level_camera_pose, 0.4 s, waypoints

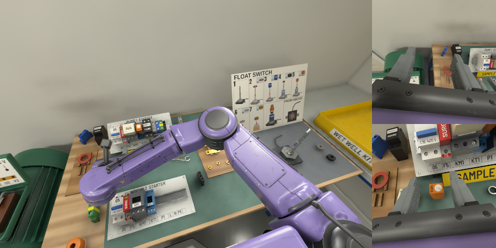R -267 501 315, -22 56 80, 96 0 27, 54. L -562 221 262, -6 64 77, 100 0 8, 64. Base. Camera 588, 0 72 69, 100 0 0
R433625329478556580596500527054 L360555315494564577600500508064 B500500500

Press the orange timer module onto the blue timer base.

R433631331480555581597500525054
